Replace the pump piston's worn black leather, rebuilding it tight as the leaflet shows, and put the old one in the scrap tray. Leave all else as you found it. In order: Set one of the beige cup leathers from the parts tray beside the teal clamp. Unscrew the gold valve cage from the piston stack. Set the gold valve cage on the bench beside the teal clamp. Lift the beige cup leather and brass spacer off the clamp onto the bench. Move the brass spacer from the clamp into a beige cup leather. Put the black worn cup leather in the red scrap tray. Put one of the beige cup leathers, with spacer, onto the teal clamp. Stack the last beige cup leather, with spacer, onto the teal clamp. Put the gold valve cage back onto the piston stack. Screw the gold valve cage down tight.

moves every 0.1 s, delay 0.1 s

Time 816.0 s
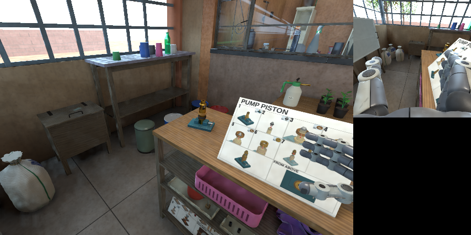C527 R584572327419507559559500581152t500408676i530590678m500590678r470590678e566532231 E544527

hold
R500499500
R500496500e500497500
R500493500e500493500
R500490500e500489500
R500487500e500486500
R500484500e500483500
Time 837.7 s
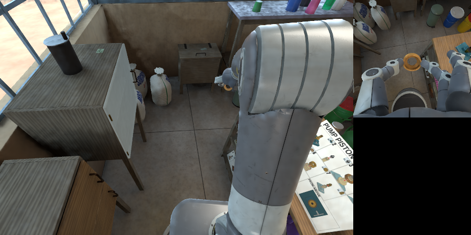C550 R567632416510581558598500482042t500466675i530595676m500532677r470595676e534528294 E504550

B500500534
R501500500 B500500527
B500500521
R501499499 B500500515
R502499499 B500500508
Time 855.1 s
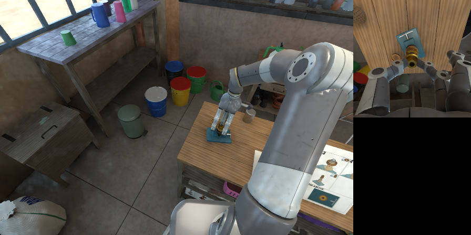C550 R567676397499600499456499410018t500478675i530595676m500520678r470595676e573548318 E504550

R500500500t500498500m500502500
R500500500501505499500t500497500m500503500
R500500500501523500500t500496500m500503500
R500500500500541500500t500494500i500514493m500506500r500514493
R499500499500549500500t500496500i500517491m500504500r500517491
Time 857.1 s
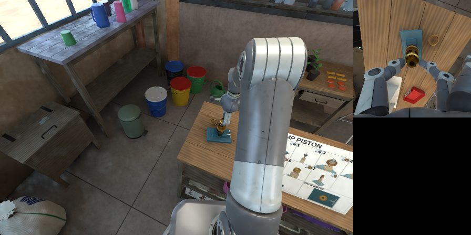C550 R568676397500600500531500595034t500470676i530624657m500527678r470624657e545546323 E504550

R499500500500550500500
R500500500500550500500
R500500500500550500500
R500500500500550500500
R500500500500550500500
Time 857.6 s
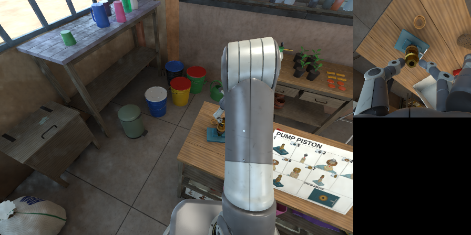C550 R567676397500600500596500527034t500470676i530624657m500527678r470624657e536547324 E504550

R500500500500550500500
R500501500500549500500
R500500500500549499500
R500500500500550500500
R499500500500550500500
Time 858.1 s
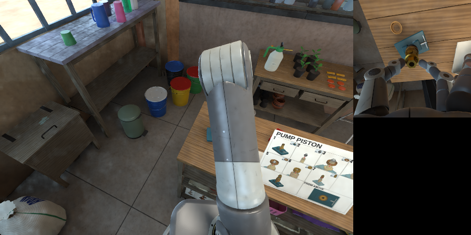C550 R567676397500600500576500435034t500470676i530624657m500527678r470624657e525551327 E504550

R500501499500550500500e475515506
R500500500500550499500
R500500500500550499500
R500500500500546500500
R501500500500528500500
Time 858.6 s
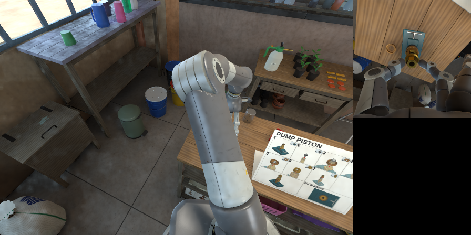C550 R567676397500600500488500401034t500470676i530624657m500527678r470624657e512559330 E504550

hold
R500500500
hold
R500500500500500500500t500504500m500495500
R500500500500502500500t500512500m500487500
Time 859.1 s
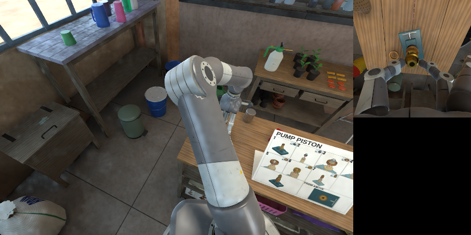C550 R567676397500600500464500407034t500470676i530624657m500527678r470624657e509562331 E504550

R501500500500502500500
Rt500503499m500494498
R500501500500501500500t500510495i500495504m500480490r500495504
Rt500521490i500493506m500464481r500493506
R500500500500496500500t500528486i500492506m500456474r500492506
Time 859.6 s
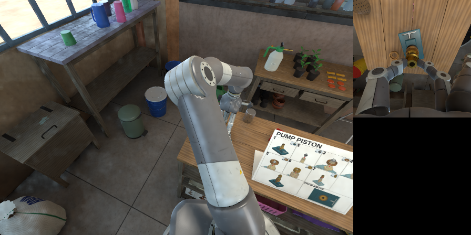C550 R567676397500600500462500408020t500477676i530623658m500520678r470623658e509562331 E504550

R501500500500478500500i500492506r500492506
R501500500500459500500t500529486i500492506m500456474r500492506
R501500500501451500500i500492505r500492505
R500500500501450500500i500492505r500492505
R500500500501449500500i500492505r500492505
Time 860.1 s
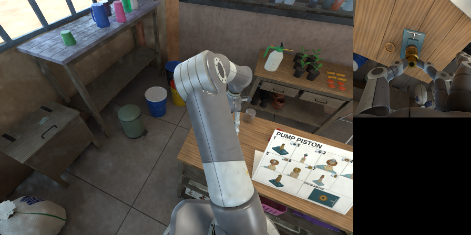C550 R567676397500600499514499401018t500478675i530611668m500519678r470611668e515558330 E504550

R500500500502449501500i500492505r500492505
R500500500502450501500i500492504r500492504
R500500500501450501500i500492504r500493504
R500500499501450501500i500494503r500494503
R500500499501450501500
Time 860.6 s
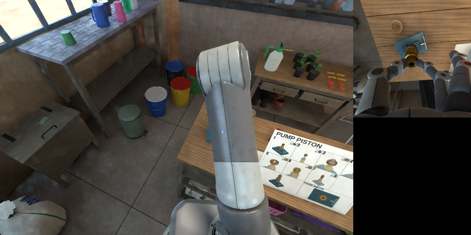C550 R568676397501600499590499457018t500478675i530598674m500519678r470599674e527551327 E504550

R500500499501450501500
R500499499500450502500
R500499499500450502500
R501500499500450502500
R501500499500450501500
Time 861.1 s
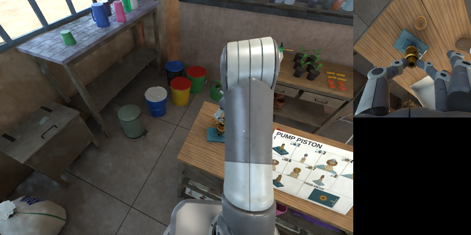C550 R567676397501600500586499551018t500478675i530595676m500519678r470595676e537547324 E504550

R501499499499450501500
R501499499499450501500
R501500499499450501500
R502500499499450501500
R502499499498449500500
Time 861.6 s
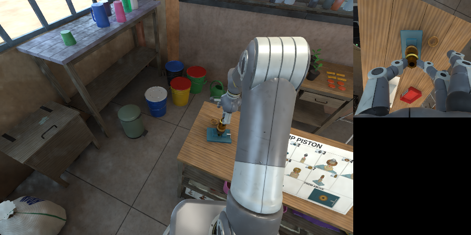C550 R567676397501600501506499600018t500478675i530595676m500519678r470595676e547545321 E504550

R502499499498449500500
R502500500499450500500
R502500500499451500500
R502499500499450499500
R502499500499450499500
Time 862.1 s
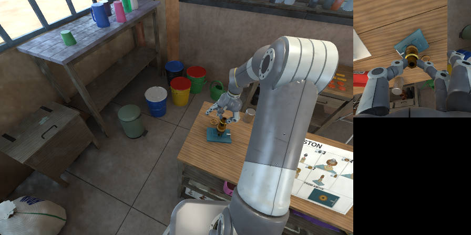C550 R567676397499600501420499560018t500478675i530595676m500519678r470595676e557545320 E504550

R502499500499450499500
R502499500499450498500
R501499500500450498500
R501500501500449499500
R501500501500450499500
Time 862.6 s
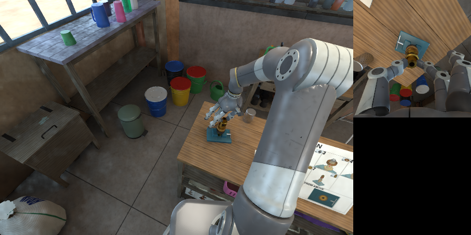C550 R567676397499600500405499467018t500478675i530595676m500519678r470595676e566546318 E504550

R501499501500450498500
R501499500501453498500t500522491m500465483
R501499500501472499500t500508498m500487496
R500500500501491499500t500499500m500501500
R500500500t500498500m500502500
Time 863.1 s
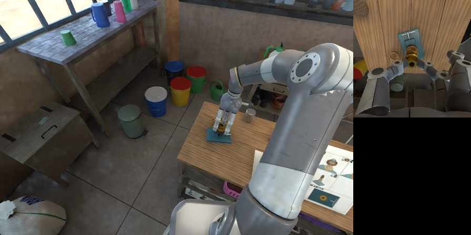C550 R567676397499600499461499408019t500478675i530595676m500519678r470595676e573548317 E504550

R500500500501505499500t500497500m500503500
R500500500500523500500t500496500m500503500
R500500500500541500500t500494500i500514492m500506500r500514492
R500500500500549500500t500496500i500519489m500505500r500519489
R500500499500551500500i500520488m500503500r500522486e481495503
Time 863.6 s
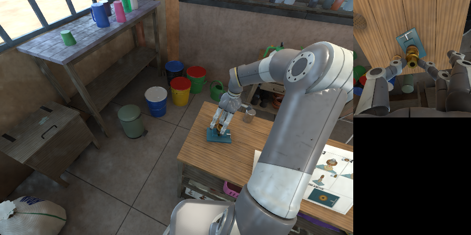C550 R567676397500600500433500426029t500473676i530598675m500525678r470598675e570547318 E504550

R500500499500551500500t500499500i500516489r500516489
R499499500500550500500i500511492r500510492
R500500500500550500500i500507494r500505495
R500500500500550500500r500503497
R500500500500550500500
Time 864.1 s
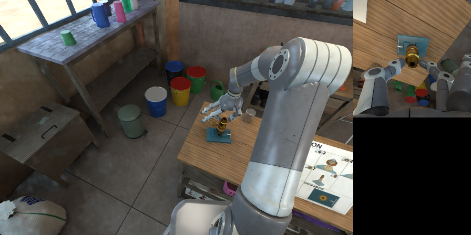C550 R567676397500600500401500514034t500471676i530623659m500528678r470622659e561545319 E504550

R500500500500550500500
R500500500500550500500
R500500500500550500500
R500500500500550500500
R500500499500550500500
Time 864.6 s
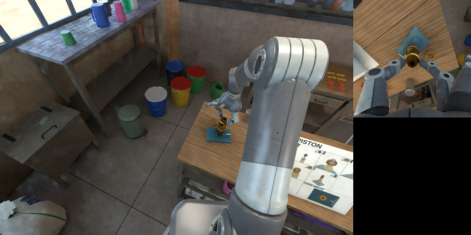C550 R567676397500600500457500590034t500471676i530624657m500528678r470624657e552545321 E504550

R500500499500550500500
R500500500500550500500
R499500500500550500500
R499500500500550500500
R500500500500550500500
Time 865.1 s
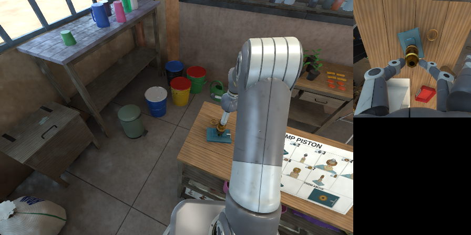C550 R567676397500600500551500586034t500471676i530624657m500528678r470624657e543546323 E504550

R500500500500550500500
R500500500500549500500
R500500500500550500500
R500500500500550500500
R500500500500550500500
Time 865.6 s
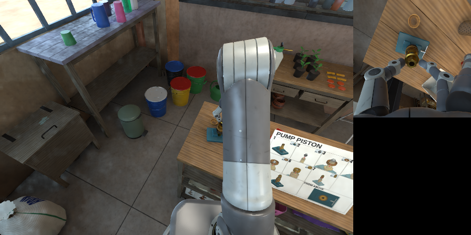C550 R567676397500600500600500505034t500471676i530624657m500528678r470624657e534548325 E504550

R500500500500550500500
R500500500500550500500e477510505
R500500500500550500500
R500500500500549500500
R500501500500549500500
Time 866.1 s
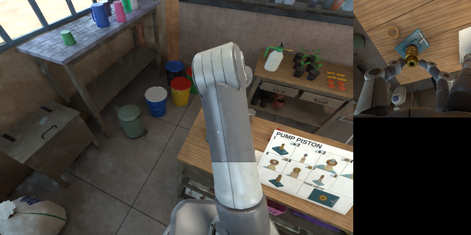C550 R567675397500600500560500420034t500471676i530624657m500528678r470624657e522553327 E504550

R500501500499550500500
R500500500499550500500
R500500500500546499500
R501500499500528499500
R501500499500509500500
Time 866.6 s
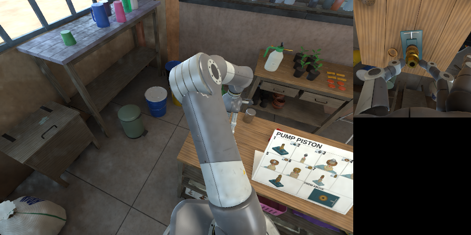C550 R567676397500600500469500405034t500471676i530624657m500528678r470624657e510561330 E504550

hold
R500500500
Rt500504500m500495500
R500500500500501500500t500512500m500487500
R500499500500502500500
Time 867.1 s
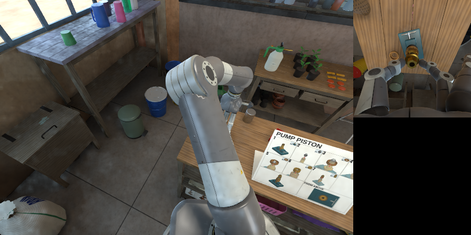C550 R567676397500600500462500408032t500471676i530624657m500527678r470624657e510562331 E504550

Rt500504499i500499501m500493498r500499501
R500500500t500513494i500495504m500477489r500495504
R500501500t500524488i500493506m500462479r500493506
R500500500500496500500t500529486i500492506m500456474r500492506
R500500501500478500500t500530485i500492506m500455473r500492506
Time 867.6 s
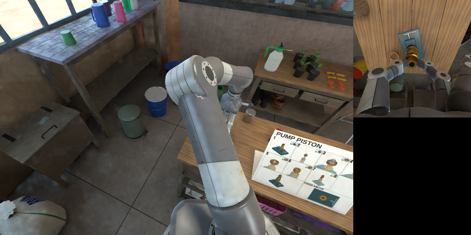C550 R567676397500600500460500408019t500478676i530620661m500520678r470620660e509562331 E504550

R500500501501459500500i500492506m500455473r500492506
R500500500501451500500i500492505r500492505
R500500500502450500500i500492505r500492505
R500500500502449500500i500492505r500492505
R500500500502449500500i500492505r500492505
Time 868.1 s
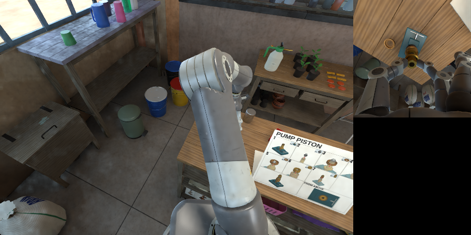C550 R568676397500600499531499405018t500478675i530608669m500519678r470608669e518556329 E504550

R500500500501450500500i500492504r500492504
R500500499501450501500i500494503r500492504
R500500499501450501500i500495502r500494503
R500500499501450501500
R500500499501449502500
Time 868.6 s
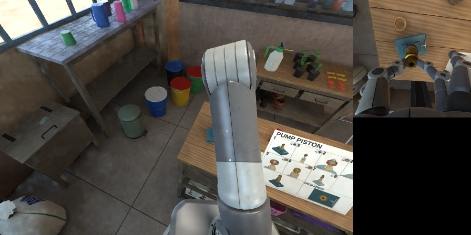C550 R567676397501600499596498473018t500478675i530597675m500519678r470596675e529550326 E504550

R501499498501449502500
R501500498500450502500
R501500498500450502500
R501500499499450501500
R502500499499450501500
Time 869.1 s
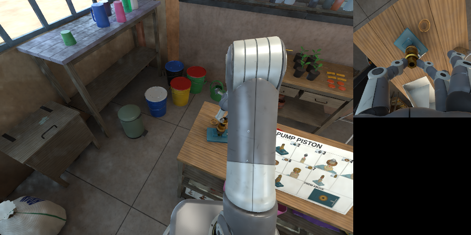C550 R567675397501600501576499565018t500478675i530596676m500519678r470595676e540546323 E504550

R502500499499450502500
R502500499499450501500
R502500499499450501500
R502499499498450501500
R502499500498450500500
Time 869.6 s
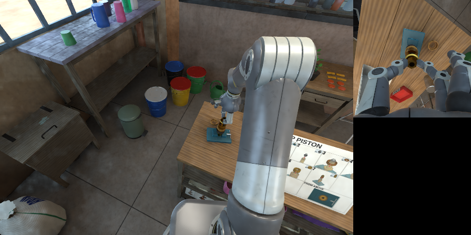C550 R567675397500600502488498599018t500478675i530596676m500519678r470595676e550544321 E504550

R502500500499450500500
R502500500499450499500
R502499500498450499500
R502499501498450499500
R502500501499450499500
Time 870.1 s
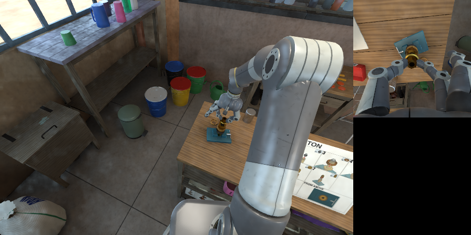C550 R567675397499600501411499545018t500478675i530596676m500520678r470595676e559545319 E504550

R502500501500450499500
R502499501500450498500
R501499501500450498500
R501500501500449498500
R501500501500449498500
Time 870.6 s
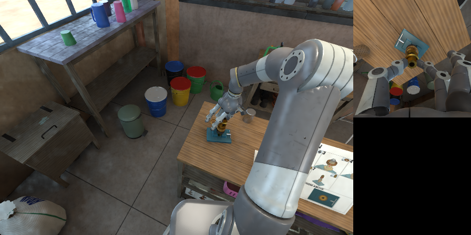C550 R567675397499600500413499451018t500478675i530596676m500520678r470595676e568546318 E504550

R501499501501454499500t500523490i500499500m500464482
R500499501501472499500t500508497m500487495
Rt500499500i500501500m500501500
Rt500498500i500501500m500502500
R500500500501505499500t500496500m500503500
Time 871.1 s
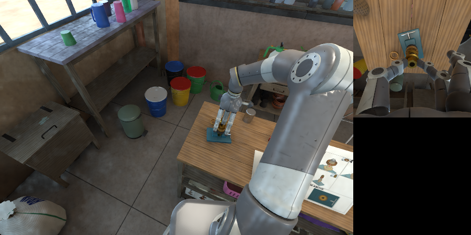C550 R567675397499600499460499408020t500478675i530595676m500521679r470595676e573548317 E504550

R500500499500523500500t500496500m500503500e489496501
R500500499500542500500t500494500i500514492m500506499r500515492
R499500500500549500500t500496500i500517491m500504499r500520489
R500500500500550500500i500516490r500519488
R501500500500550500500i500515489m500501500r500514489
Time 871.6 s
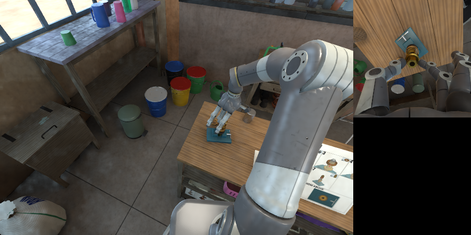C550 R567675397500600500419500442032t500472676i530607670m500527678r470607670e568546318 E504550

R500500500500550500500i500512491r500511492
R500500500500550500500i500509493r500508494
R500500500500550500500
R500500499500551500500i500501499
R500500499500550500500i500502498
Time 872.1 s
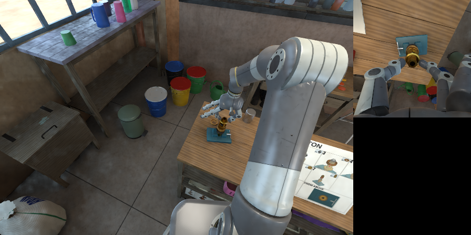C550 R568675397500600500406500535034t500471676i530623659m500528678r470625657e559545319 E504550

R500500500500550500500i500503497
R500500500500550500500
R500500500500550500500
R500499500500550500500
R500499500500550500500
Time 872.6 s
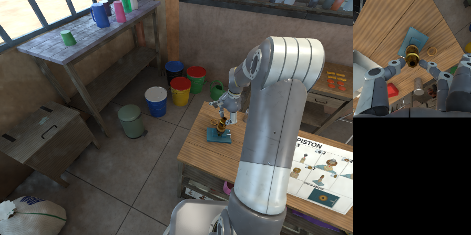C550 R568675397500600500477500597034t500471676i530622659m500528678r470624657e551545321 E504550

R500500500500550500500
R499501500500550500500
R499500499500550501500
R500500499500550501500
R501500500500550500500
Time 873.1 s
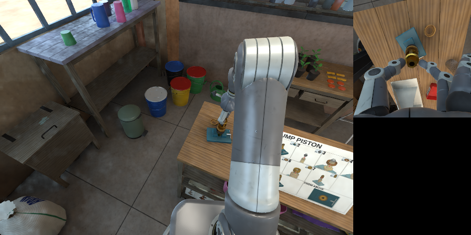C550 R567675397500600500568500573034t500471676i530622659m500528678r470624657e542546323 E504550

R500500501500550500500
R499500500500550500500
R500500499500550500500
R500500500500550500500e477509505
R500500500500550500500
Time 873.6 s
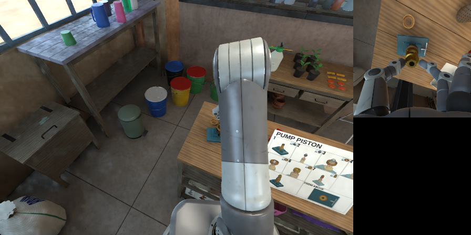C550 R568675397500600500599500484034t500471676i530622659m500528678r470624657e532548325 E504550

R500501500500549500500
R500500500499549500500
R500500500499550500500
R500501500500550499500
R500501500500550499500
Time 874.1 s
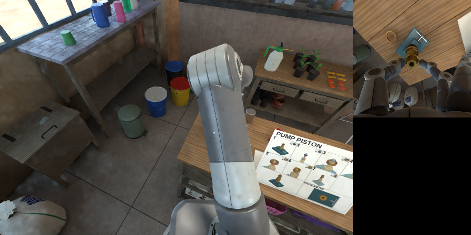C550 R567675397499600500542500409034t500471676i530622659m500528678r470624657e520554328 E504550

R500500500500550500500
R501500500500546500500
R500500500500528500500
R500500500500509500500
hold
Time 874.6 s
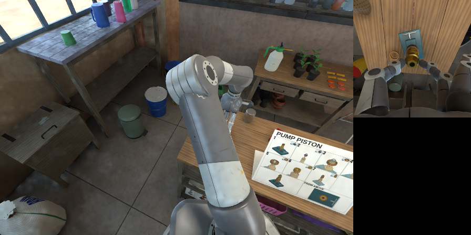C550 R567675397500600500461500408034t500471676i530622659m500528678r470624657e510561330 E504550

hold
R500500500500500500500t500503500i500503497m500496500
R500499499500501500500t500511500m500489500
R500500499500501500500t500511500m500489500
R500500500t500502500i500503497m500496499
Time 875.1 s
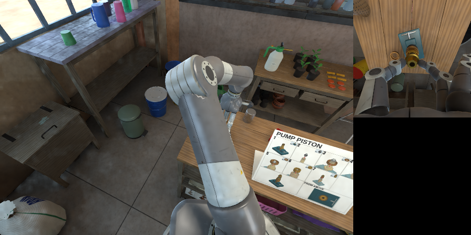C550 R568675397500600500459500409026t500474676i530622660m500524678r470624657e509561330 E504550

Rt500510495i500500499m500483492r500498502
R500501500500497500500t500521490i500497502m500466483r500494505
R500500500500478500500t500528486i500495504m500458476r500491508
R500500500500458500500i500495504r500492506
R500500500500450500500t500529486i500496503m500458476r500492506
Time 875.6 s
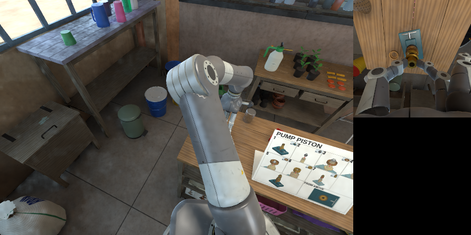C550 R568675397500600500472500404017t500478675i530614666m500519677r470619662e511560330 E504550

R500499500500449500500i500497502r500492506
R500499500500449500500i500497502r500492505
R500499499501449500500
R500499499501448500500i500498501r500497502
R500499499500449500500i500498501r500494503
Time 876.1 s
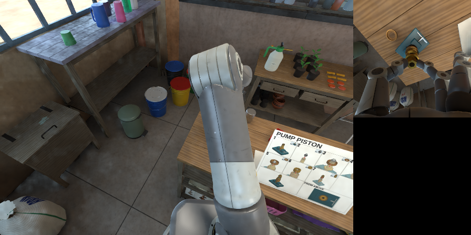C550 R568675397500600500565500424017t500478675i530609670m500519677r470606671e523552327 E504550

R500499499500449500500i500497502
R500499499500449501500i500496502r500496502
R501499498500449501500r500496502
R501499498500449500500
R501499498500449500500i500496502
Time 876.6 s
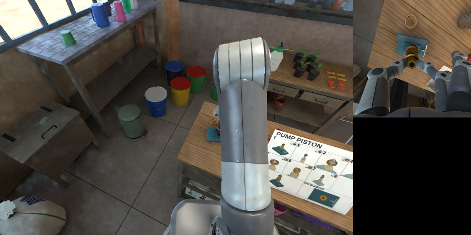C550 R567675397500600500599500513017t500478675i530603673m500519677r470600674e534547324 E504550

R501499498500449500500i500496502r500497501
R502499498500449500500
R502499499500449500500i500497501r500498501
R502499499499450500500
R502499499499450500500i500497501r500499500
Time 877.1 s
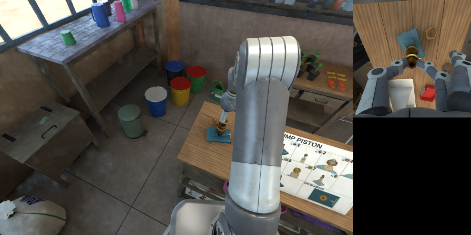C550 R567675397500600501542499591017t500479675i530599675m500519677r470596676e544545322 E504550

R502499499500449500500i500497501
R502499499500449500500
R503499500499449500500
R503499500499449500500
R502499500500449500500
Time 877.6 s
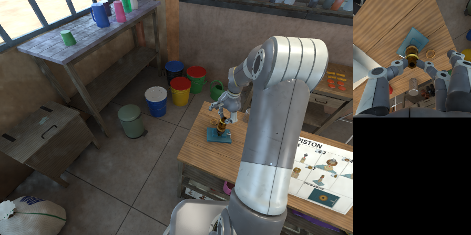C550 R567675397500600500447500585017t500479675i530595676m500519677r470595676e553544320 E504550

R502499500500449500500
R502499500500449500500
R502499501500449500500
R502499501500450499500
R501499501500450499500
